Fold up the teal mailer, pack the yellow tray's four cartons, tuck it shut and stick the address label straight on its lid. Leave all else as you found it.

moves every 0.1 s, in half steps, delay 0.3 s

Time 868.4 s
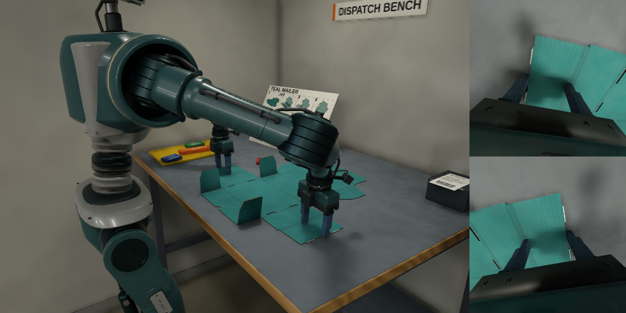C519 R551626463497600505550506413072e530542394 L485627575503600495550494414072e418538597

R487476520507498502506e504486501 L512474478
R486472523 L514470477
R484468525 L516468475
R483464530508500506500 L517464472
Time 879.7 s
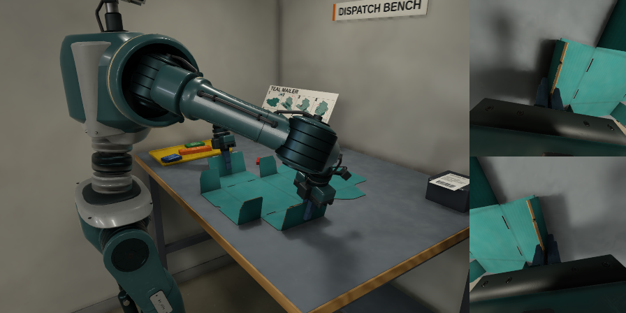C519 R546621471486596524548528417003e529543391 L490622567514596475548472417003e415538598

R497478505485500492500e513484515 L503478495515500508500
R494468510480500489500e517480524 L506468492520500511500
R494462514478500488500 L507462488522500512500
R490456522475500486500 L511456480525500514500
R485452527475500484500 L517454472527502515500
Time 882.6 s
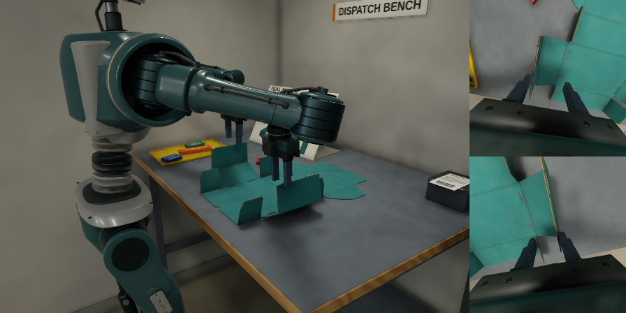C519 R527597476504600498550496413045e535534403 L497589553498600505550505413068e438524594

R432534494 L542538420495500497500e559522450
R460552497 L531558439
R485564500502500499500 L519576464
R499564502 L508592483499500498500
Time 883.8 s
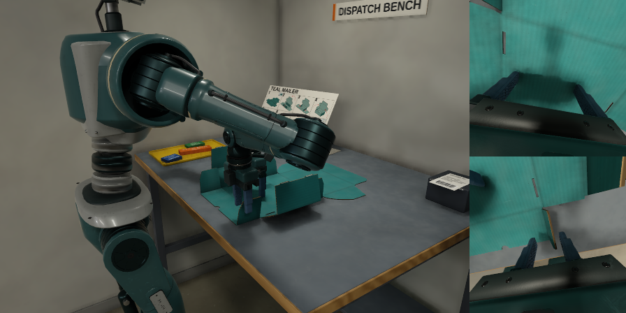C519 R502615474505600503550500413045e532547406 L511627524500600500550500413108e459546573

hold
hold
hold
R504500501
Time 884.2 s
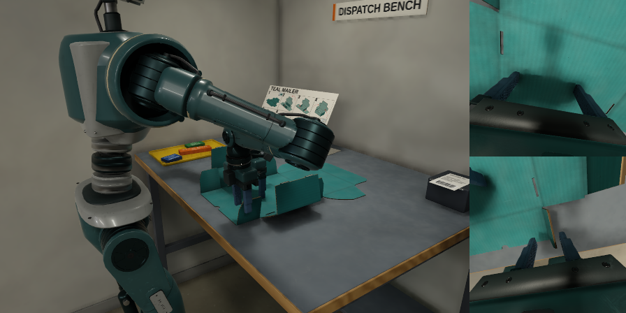C519 R502615474505600503550500413045e532547406 L511627524500600500550500413108e459546573

R507500502
hold
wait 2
R502500501498500501496
hold
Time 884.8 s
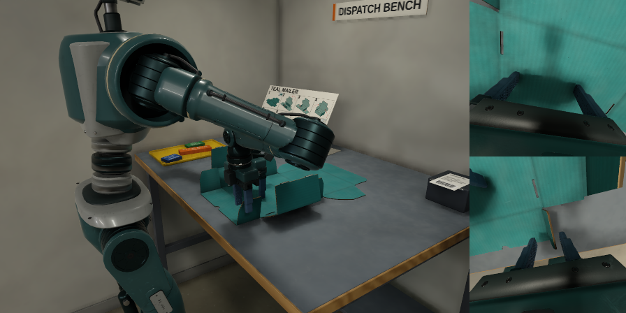C519 R503614474505600503550500413045e532547406 L511627524500600500550500413108e459546573

R502502501501500502500
R502502501501500502496
hold
R502500501500500500496
hold
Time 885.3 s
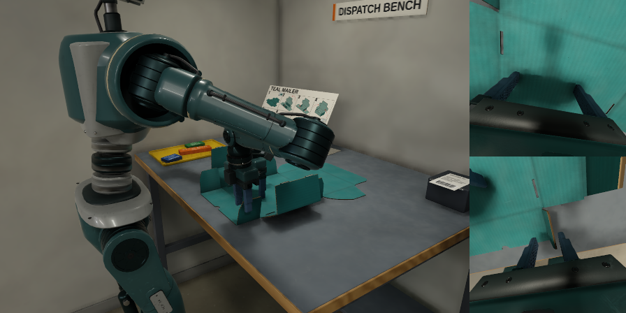C519 R503614474505600503550500413041e532547406 L511627524500600500550500413108e459546573

R502502499500500500496
hold
R502502501500500500496
hold
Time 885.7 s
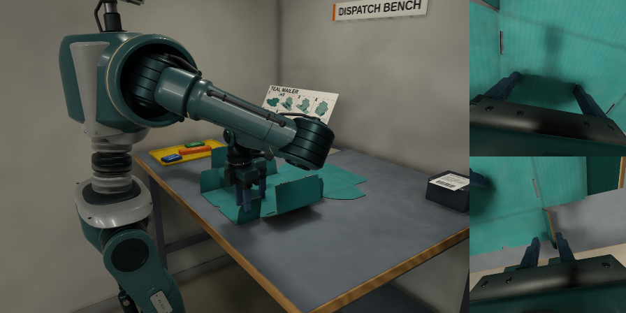C519 R503614474505600503550500413029e532547406 L511627524500600500550500413108e459546573

R502500501500500500496
hold
R502502501501500502496
R504502501
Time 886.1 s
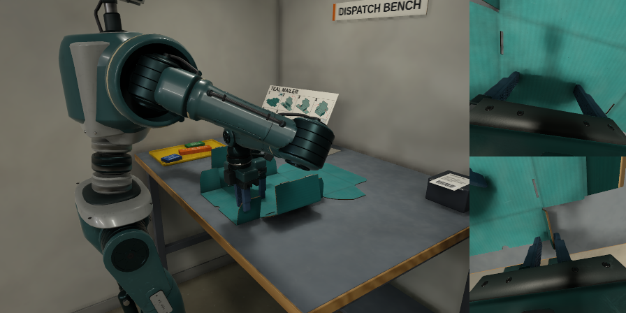C519 R503614474505600503550500413021e532547406 L511627524500600500550500413108e459546573

R504502501498500501496
hold
R502502501500500500497
hold
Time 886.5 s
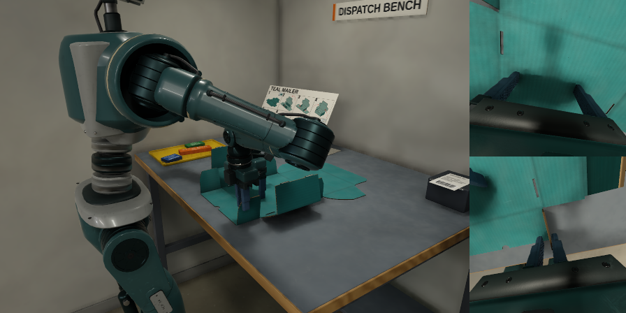C519 R503614474505600503550500413013e532547406 L511627524500600500550500413108e459546573

R502500499500500500497
hold
R502502501501500502497
hold
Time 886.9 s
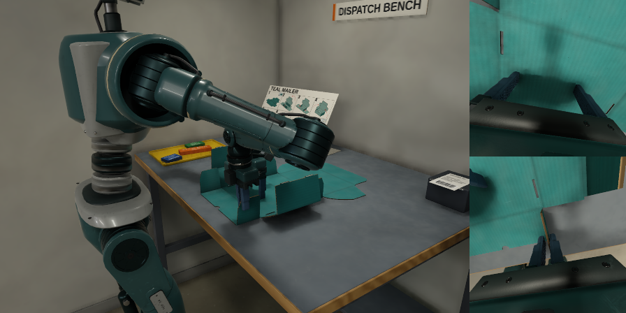C519 R503614474505600503550500413006e532547406 L511627524500600500550500413108e459546573

hold
R507498502498500501500e504492505
R512492505497500503500e507486509
R522484510497500505506
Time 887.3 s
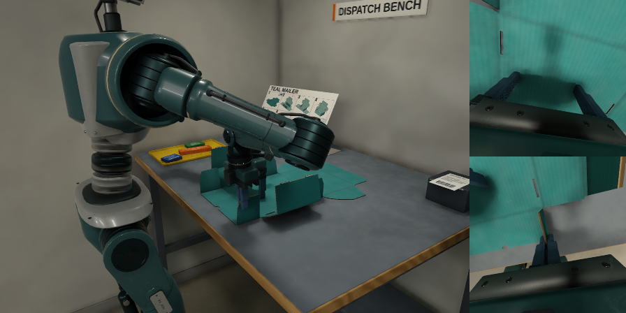C519 R503614474504600503550501413002e532547406 L511627524500600500550500413108e459546573

R530478517497500503500
R539476520497500503500
R544478523495500505500
R551480527496500507500
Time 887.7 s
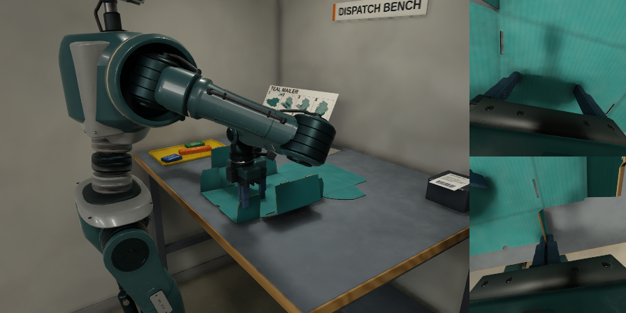C519 R504612475501600501550501413003e534544407 L511627524500600500550500413108e459546573

R555484532494500508500
R557492534496502507500
R557502534496502507500
R555512532496502507500
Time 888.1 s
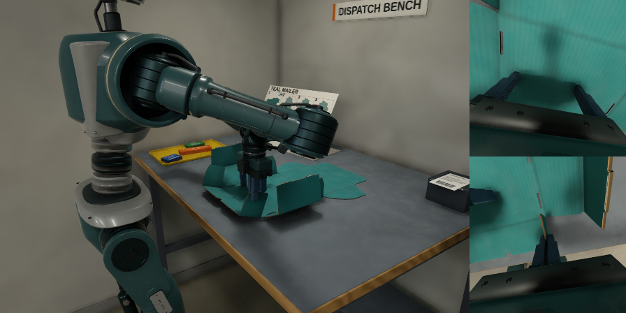C519 R511609479495600498550500414003e535542409 L512627524501600500550500414109e459546572

R552520531496502507500
R547526528495502505500
R542528523497500505500
R533526520497500505500
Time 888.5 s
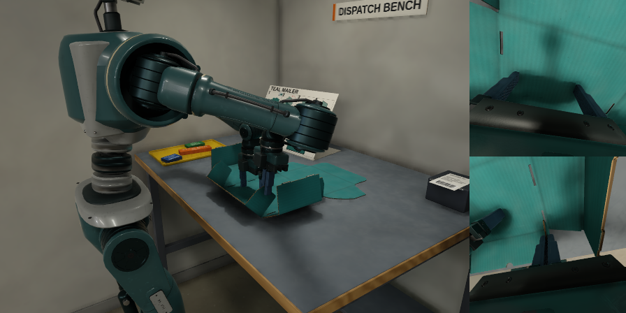C519 R521609484488599493550500414003e536542415 L512627524501600500551500414109e459546572

R525522514
R515516508498500501500
hold
R505508503
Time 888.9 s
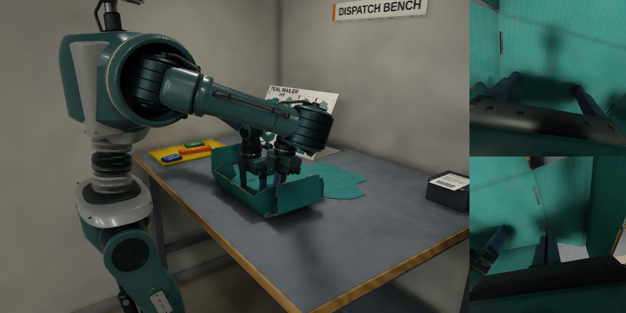C519 R528613489482598490550501413003e536544421 L512627524501600500551500414109e459546572

R505506503
hold
R502502501501500496540
R498492499506500490540e504486486
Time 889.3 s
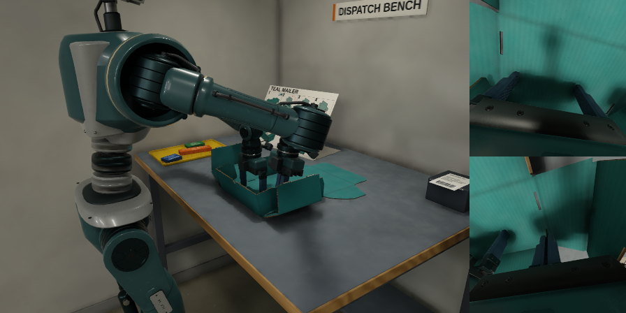C519 R530615490481598489550500413003e535544423 L512627524501600500551500414109e459546572

R505486503509500487539
R530486517507500488500
R555494532506500490500
R575498543506500490500
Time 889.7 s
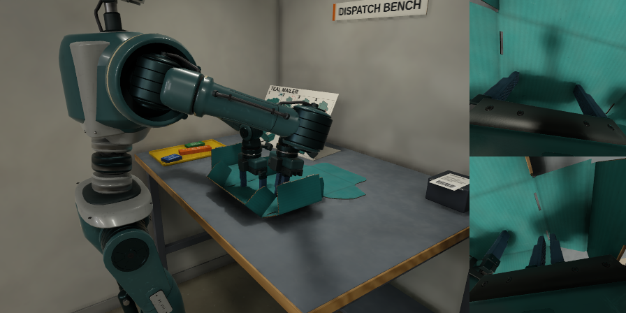C519 R529614490484598491550500413015e536543421 L512627524500600500551500414109e459546572

R584502547504500493500
R587504550504500493500
R584508549
R580510546503500497500
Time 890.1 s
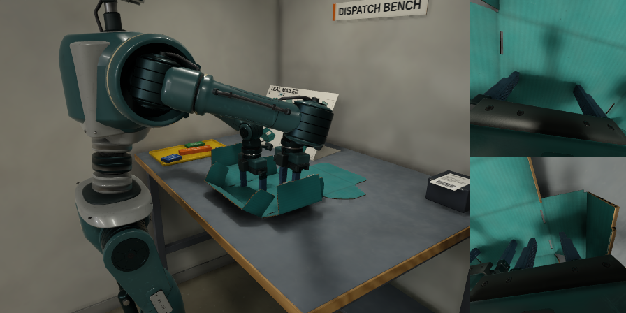C519 R541612496493600496550500413045e536542427 L512627524500600500551500414109e459546572

R572510540501500498500e489496565
R562510535e486496562
R547508526501500498500e489496549
R523508514
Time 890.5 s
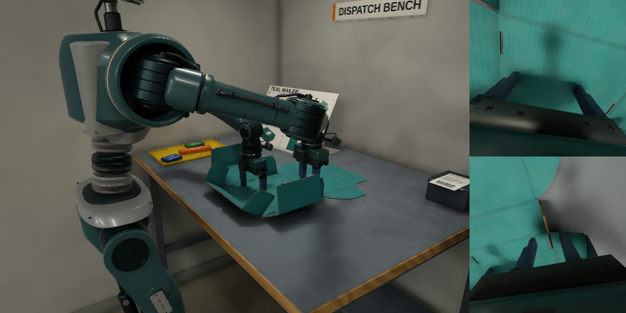C519 R557613506496600498550501413045e535542440 L512627524500600500551500414109e459546572

hold
hold
hold
hold
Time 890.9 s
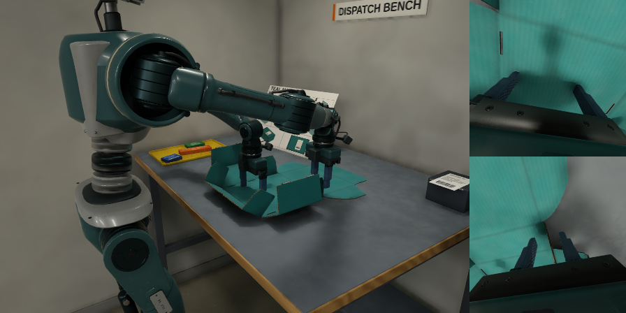C519 R565614510497600498550500413045e533541446 L512627524500600500551500414109e459546572

hold
R502504501
hold
R501504502
hold
R502504499
R504504499500500500496
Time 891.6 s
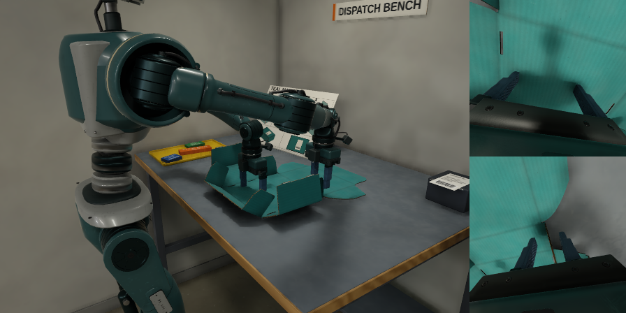C519 R565614510497600499550500413045e533541446 L512627524500600500551500414109e459546572

hold
R502502501498500501496
hold
R501502502500500500496
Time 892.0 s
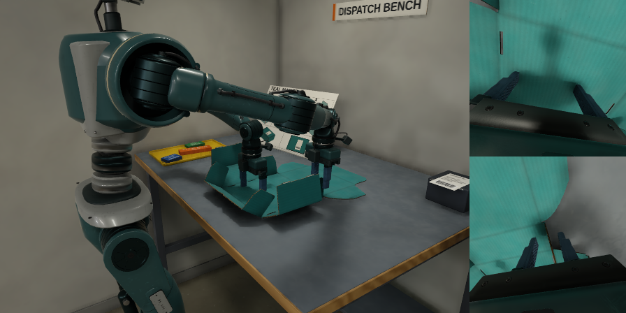C519 R565615510497600499550500413041e533542446 L512627524501600500551500414109e459546572

hold
R502504501500500500496
hold
R502502501500500500496
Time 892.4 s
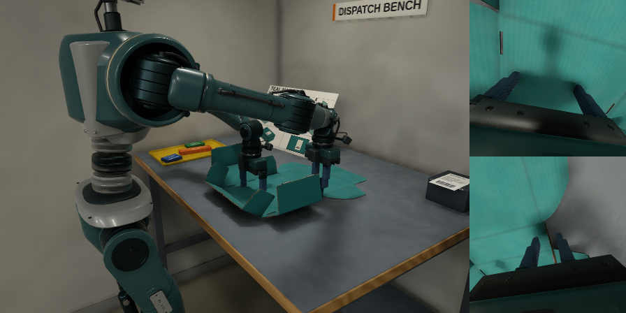C519 R564615510497600498550500413033e533541446 L512627524500600500551500414109e459546572

hold
R502502501501500502496
hold
R502504501500500500496
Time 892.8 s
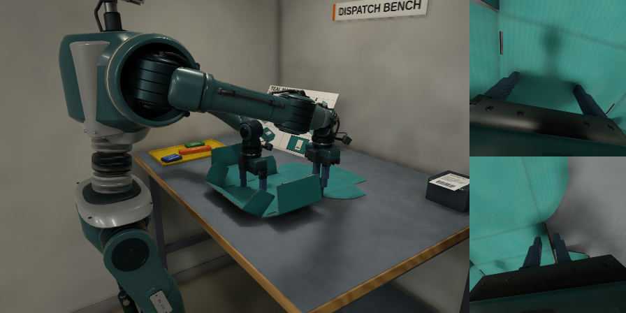C519 R564615510498600498550500413025e533541446 L512627524501600500551500414109e459546572

hold
R502502499498500501496
R502502501
R502502501500500500497
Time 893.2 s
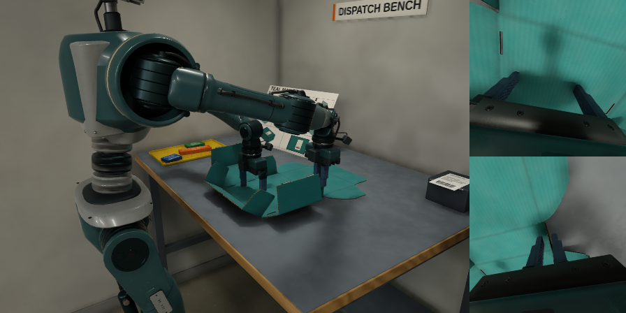C519 R565615510497600499550500413017e533542446 L512627524501600500551500414109e459546572

hold
R502504501500500500497
R502504501
R502504501500500500497
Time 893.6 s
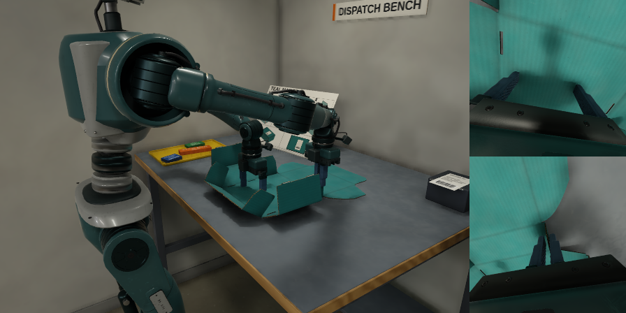C519 R565614510497600498550500413010e533541446 L512627524501600500550500414109e459546572

hold
hold
R499498496500500500506
R493490491501500498500
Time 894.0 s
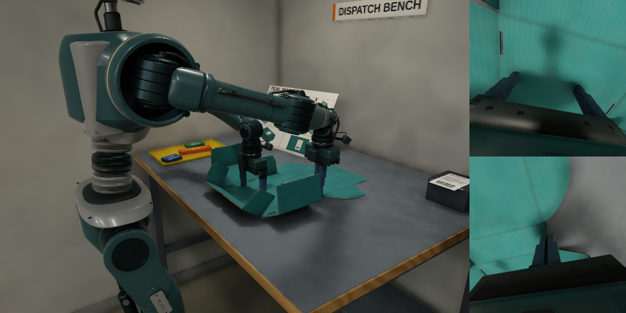C519 R564615510497600499550500413003e533542446 L512627524501600500550500414109e459546572

R484484488501500496500
R477480484500500494500
R469480478502502493500
R461480474502502493500
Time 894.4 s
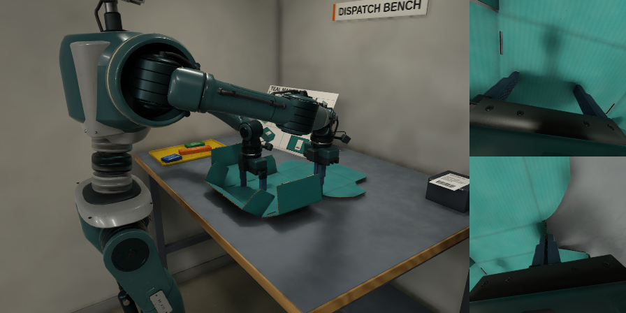C519 R563613510499600501550501414003e534541443 L512627524500600500550500414109e459546572

R454484471502500493500
R450490470502500493500
R446498472504500493500
R446508470504500493500e502496456
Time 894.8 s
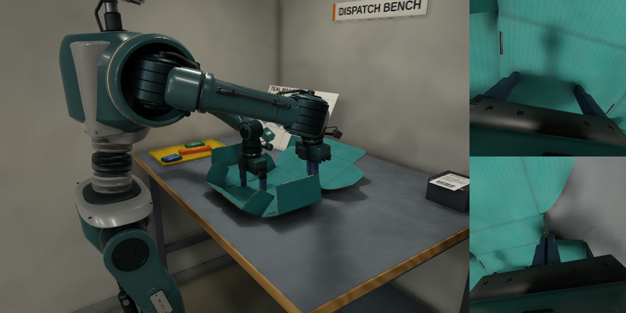C519 R557609505506600504550500413003e536540433 L512627524500600500550500413109e459546572

R446518472504500493500e500500463
R451526474502500493500e496512470
R456534477503500495500e493518475
R463536479503498495500
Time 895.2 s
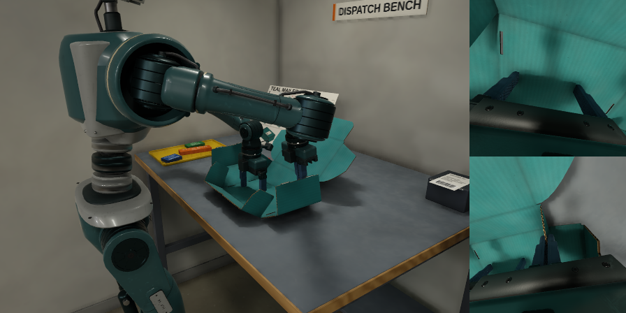C519 R547608500514599508550500413003e537539423 L512627524500600500550500413109e459546572

R471534485503498495500
R481528491
R490526494
R496526499
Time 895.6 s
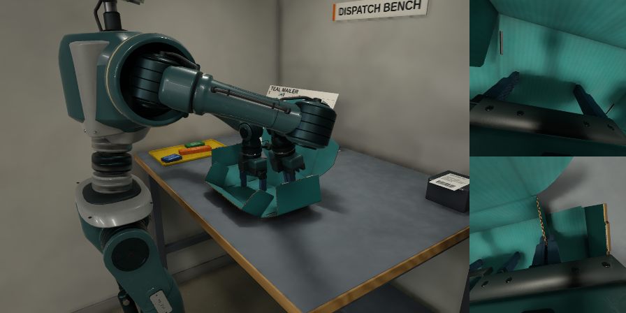C519 R539613495522597512550500413003e536542416 L512627524501600500550500413109e459546572

R500522500
hold
R505514503
hold
